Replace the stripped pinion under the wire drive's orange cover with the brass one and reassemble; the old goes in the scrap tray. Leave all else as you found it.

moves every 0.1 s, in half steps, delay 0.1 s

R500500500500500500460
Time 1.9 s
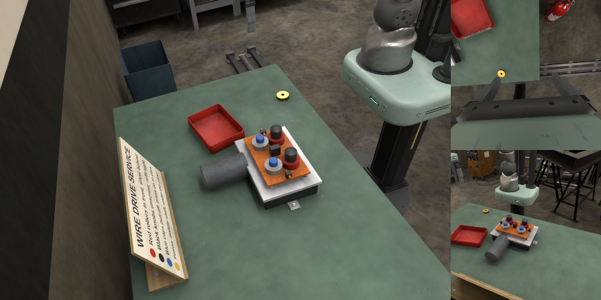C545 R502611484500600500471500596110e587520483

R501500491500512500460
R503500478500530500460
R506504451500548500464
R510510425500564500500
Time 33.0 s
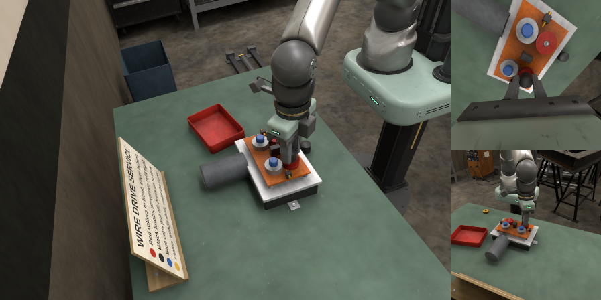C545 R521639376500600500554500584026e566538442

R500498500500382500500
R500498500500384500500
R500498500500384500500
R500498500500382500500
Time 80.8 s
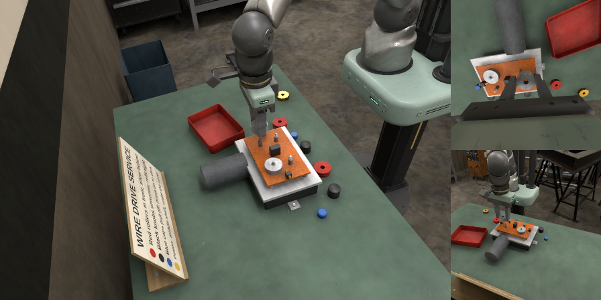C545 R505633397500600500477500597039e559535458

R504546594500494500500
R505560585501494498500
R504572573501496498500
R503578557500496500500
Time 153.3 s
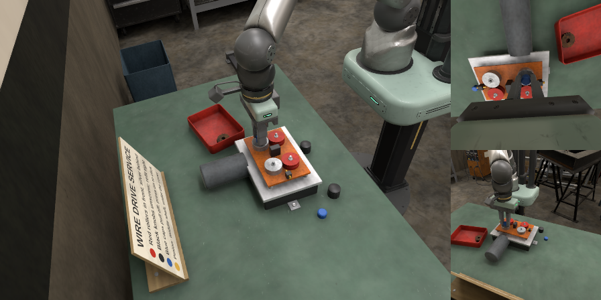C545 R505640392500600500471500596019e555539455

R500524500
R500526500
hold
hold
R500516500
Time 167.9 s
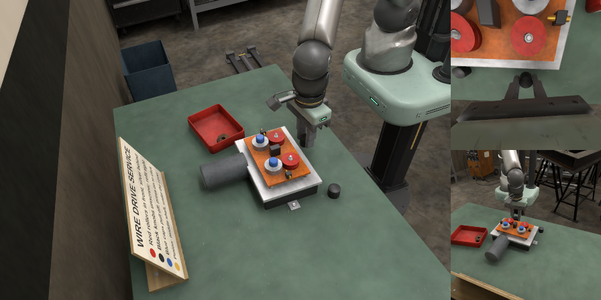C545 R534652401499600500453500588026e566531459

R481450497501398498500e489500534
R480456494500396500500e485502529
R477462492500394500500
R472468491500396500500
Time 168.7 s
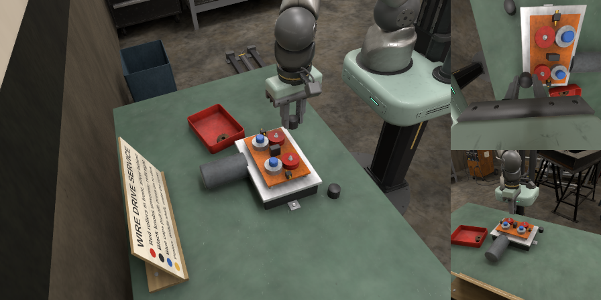C545 R524634398500600500410500456026e557534471

R475494490500396500500e452534521
R477498492500396500500e449538521
R477502494500396500500
R482504495500396500500
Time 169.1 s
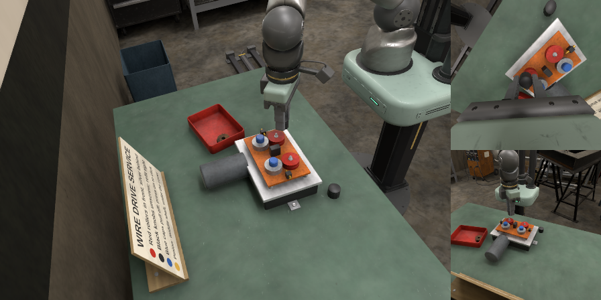C545 R518633396500600500468500405026e547541475

R486508496500402500500
R491512496497416501500
R497512498497450501500
R500510500500482500500
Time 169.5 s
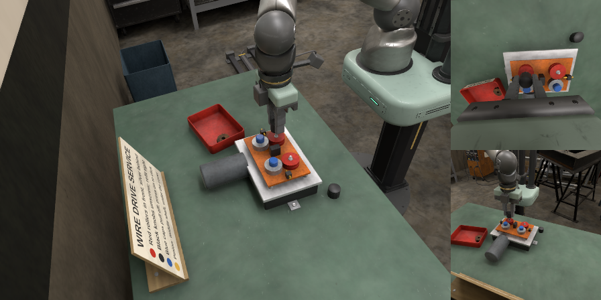C545 R515635395500600500539500408026e539549478

R500506500
hold
hold
hold
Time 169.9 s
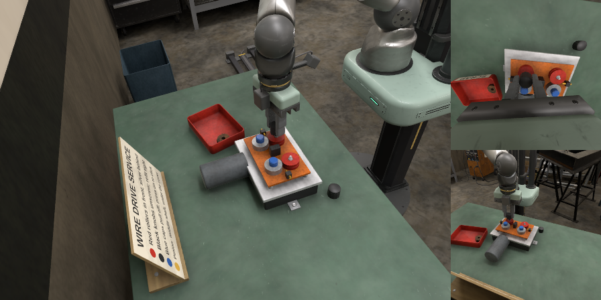C545 R515636395500600500547500412026e538550478

R500502500
R502506501
R502510501
R500510500
R500510500
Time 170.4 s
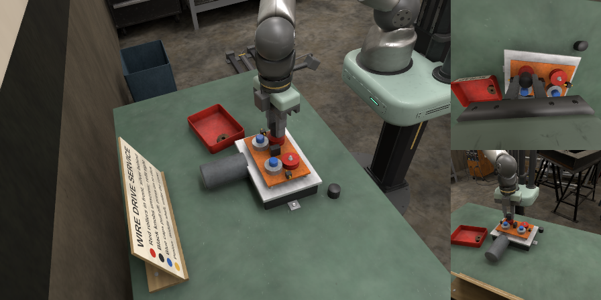C545 R515638395500600500547500411026e537550478

R500508500500508500500
R500504500500550500500
R500502500500594500500e523476484
R500502500500614500500
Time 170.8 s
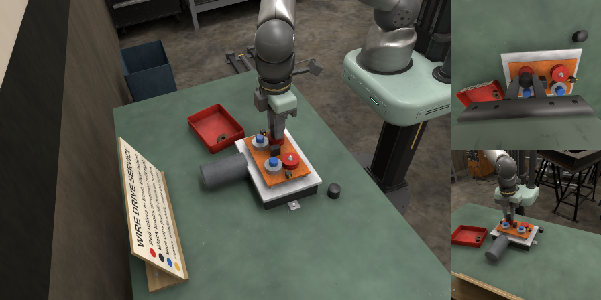C545 R515638395500600500522500403026e538549477

R500502500500616500500
R500502500500616500500
R500502500500618500500
R500502500500618500500
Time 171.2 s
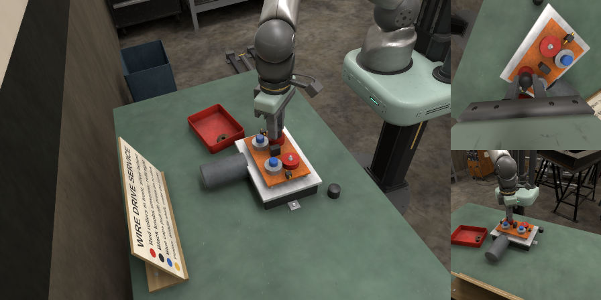C545 R515638395500600500439500421026e545543472

R500502500500618500500e527484477
R500502500500616500500
R500502500500616500500
R500502500500618500500
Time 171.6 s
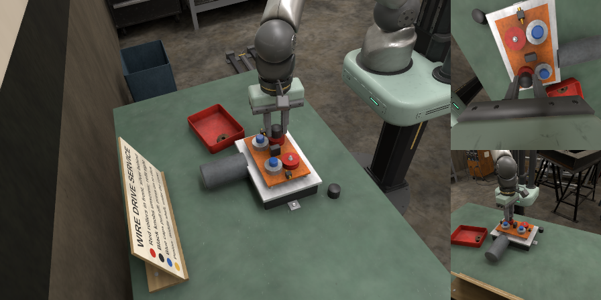C545 R515639395500600500400500498026e552538467

R500502500500618500500
R500502500500618500500
R500502500500616500500
R498502499500616500500
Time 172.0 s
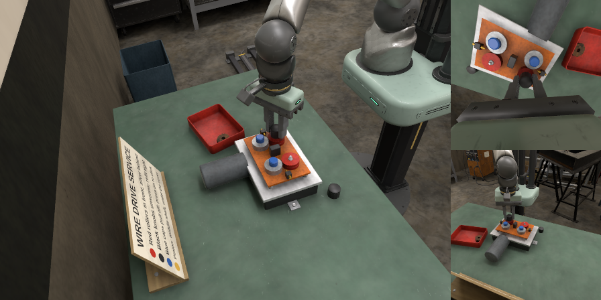C545 R515639395500600500436500577026e559535461

R498502499500618500500
R498502499500618500500e516496484
R500502500500616500500
R499502502500616500500
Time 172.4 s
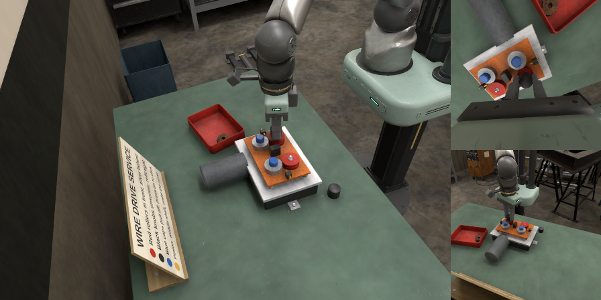C545 R515639395500600500519500598026e563534456

R499502502500618500500
R499502502500618500500
R499502502500608500500
R499502502500568500500
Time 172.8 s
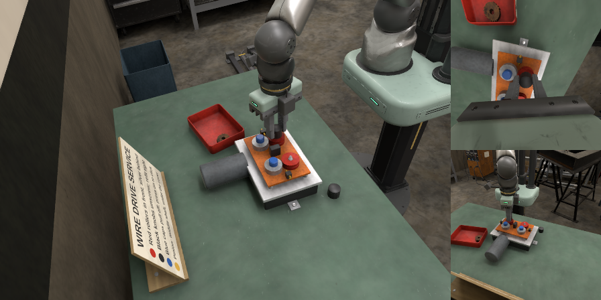C545 R515639395500600500588500548026e568533452

R499502502500524500500
hold
hold
R500500500500500500500
hold
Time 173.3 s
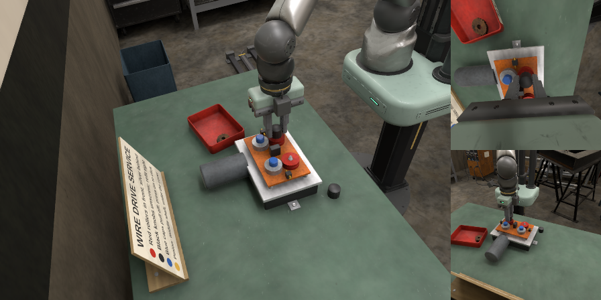C545 R515639395500600500596500529026e569533450

hold
hold
R500500500500498500510
R500500500500498500508
R500500500500500500500
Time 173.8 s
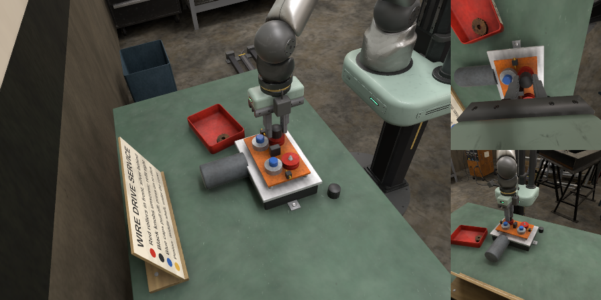C545 R515639395500600500596500529036e569533450

hold
R500500500500480500500
R500502500500434500500
R499502502500398500500
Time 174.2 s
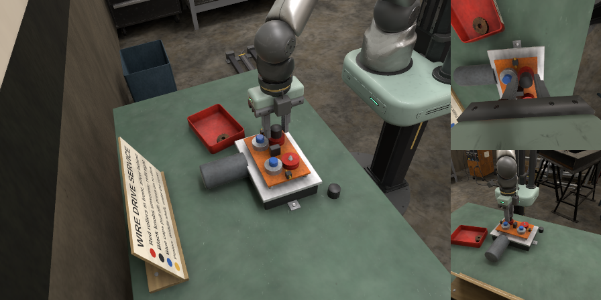C545 R515639395500600500594500534034e569533451

R499502502500386500500
R500500500500384500500
R501500498500382500500
R500500500500382500500
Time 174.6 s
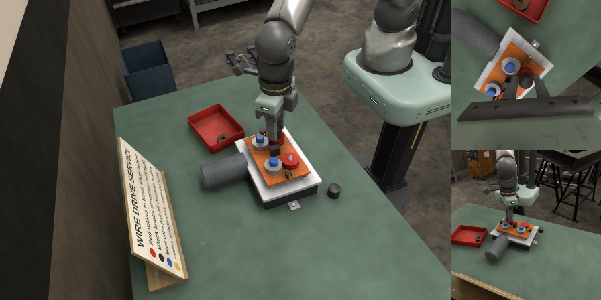C545 R515639395500600500539500592034e565533454

R500500500500384500500
R500500500500384500500e473508525
R500500500501382498500
R499500502501384498500
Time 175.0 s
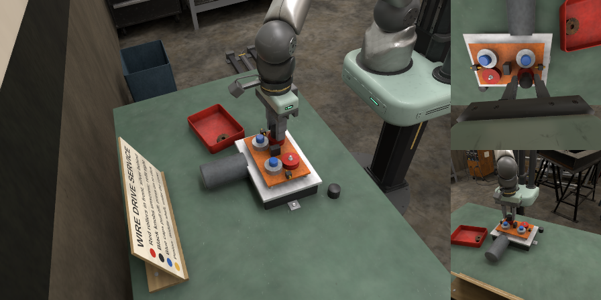C545 R515639395500600500453500588034e561535459

R500500500500384500500
R500500500500382500500
R500500500500382500500
R500500500498384499500e469516528
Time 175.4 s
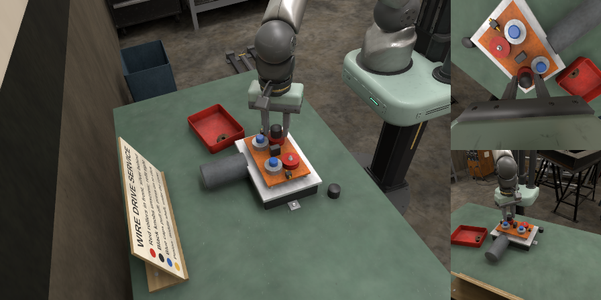C545 R515639395500600500402500518034e555537464

R500500500500384500500
R500500500500384500500
R501500498500382500500
R499500502500382500500e464526529
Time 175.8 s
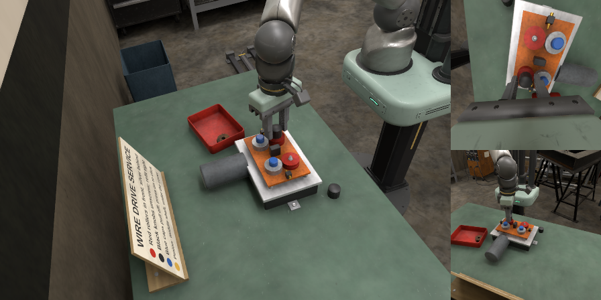C545 R515639395500600500424500435034e549540469

R500500500500384500500
R500500500500384500500
R500500500500382500500
R500500500500402500466
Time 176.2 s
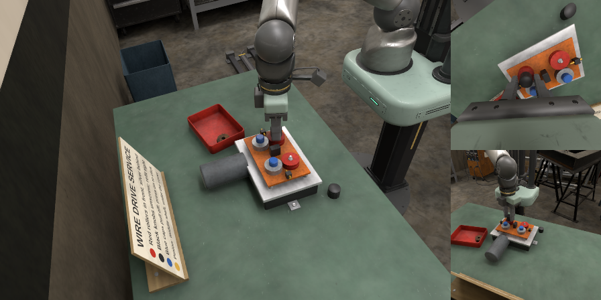C545 R515639395500600500503500400034e541546475

R500500500500448500500
hold
R500502500500498500500
R500502500500518500500
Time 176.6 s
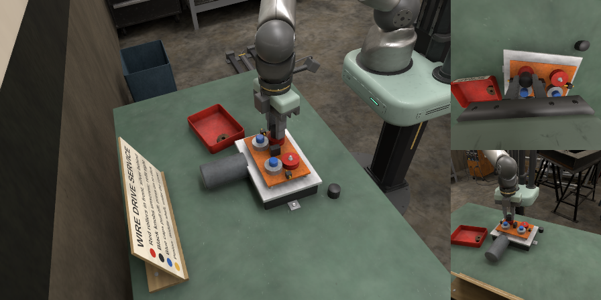C545 R515638395500600500546500411026e538550477

R500502500500564500500e513486492
R500502500500602500500
R500502500500616500500
R500502500500618500500
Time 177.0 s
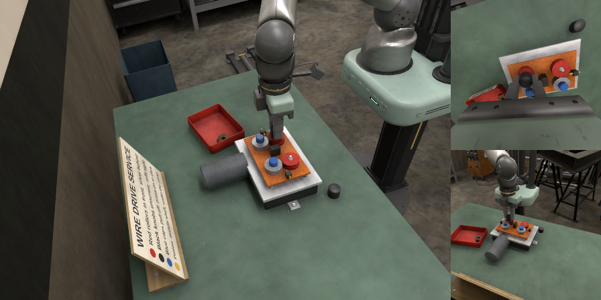C545 R515639395500600500505500400026e541547475

R500502500500618500500
R500502500500618500500
R500502500500616500500
R500502500500616500500e527484477
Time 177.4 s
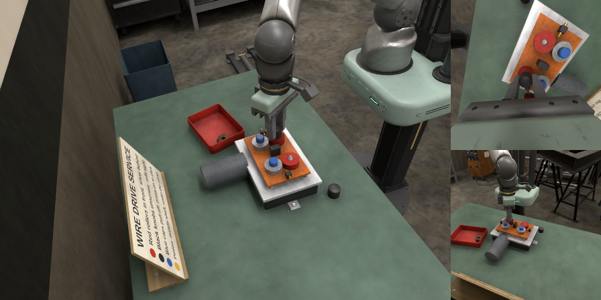C545 R515639395500600500425500433026e549540469

R500502500500618500500
R498502499500618500500
R498502499500618500500
R498502499500616500500
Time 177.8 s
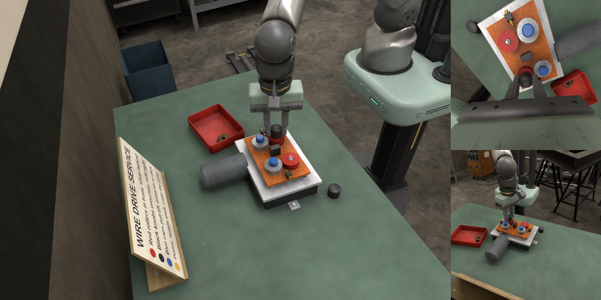C545 R515639395500600500401500516026e555537464

R498502499500616500500
R498502499500618500500e519494482
R498502499500618500500
R498502499500616500500
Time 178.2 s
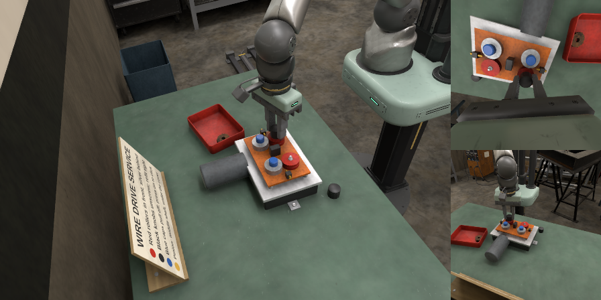C545 R515639395500600500451500587026e561535459

R497502501500616500500
R497502501500618500500
R497502501500616500500
R497502501500616500500
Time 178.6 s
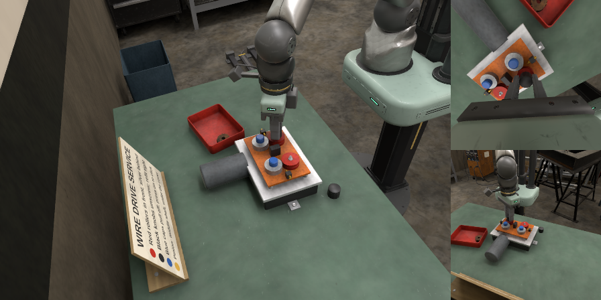C545 R515639395500600500537500593026e565533454

R497502501500618500500
R499502502500598500500
R499502502500554500500
hold
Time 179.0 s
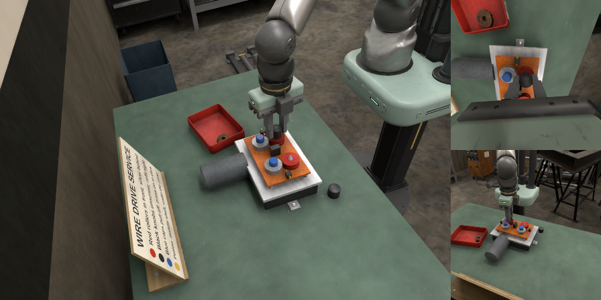C545 R515639395500600500593500536026e570533450

hold
R499502502500498500510
R499502502500498500508
R500500500500496500500
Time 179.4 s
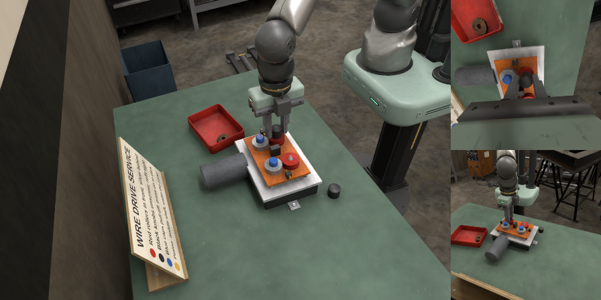C545 R515639395500600500596500529036e570533450

R500500500500460500500e488502511
R500500500500412500500
R500500500500388500500
R501500498500384500500
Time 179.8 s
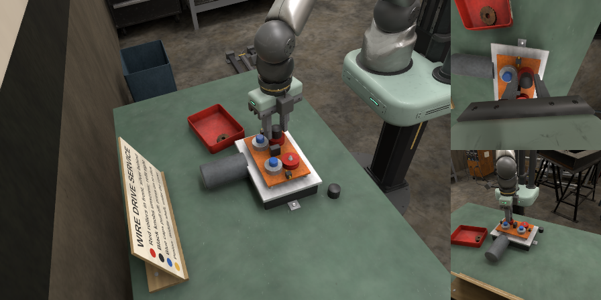C545 R515639395500600500581500558034e568533452

R500500500500384500500
R499500502500382500500
R500500500500382500500
R500500500500384500500e474506524
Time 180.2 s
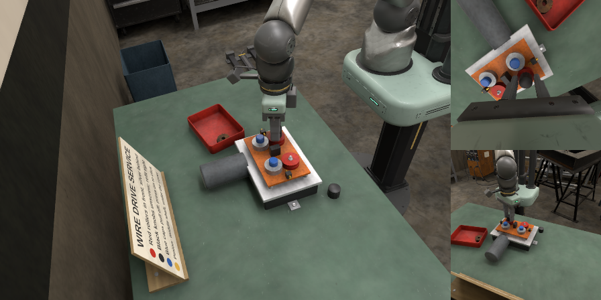C545 R515639395500600500506500600034e564534456

R500500500500384500500
R500500500500382500500
R501500498500382500500
R500502500500384500500
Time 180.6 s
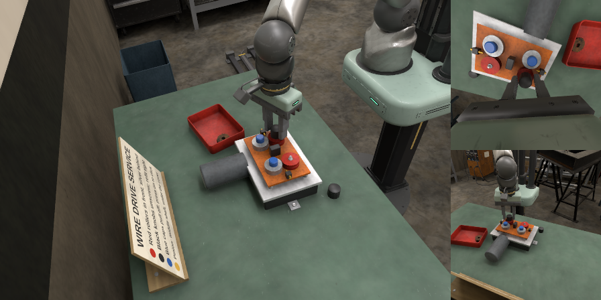C545 R515639395500600500426500567034e558535461

R500500500500384500500
R500500500500382500500e469516528
R500500500500382500500
R499500502500384500500
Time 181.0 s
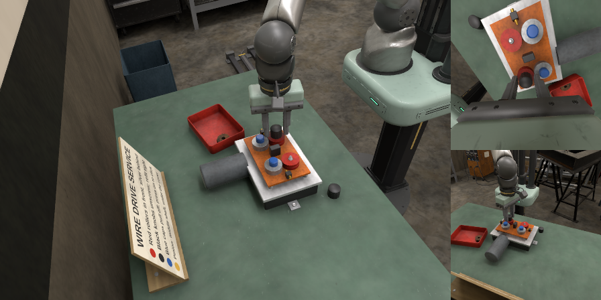C545 R515639395500600500401500485034e553538466

R500500500500384500500
R500502500500382500500
R500502500500382500500e464528529
R500500500500384500500
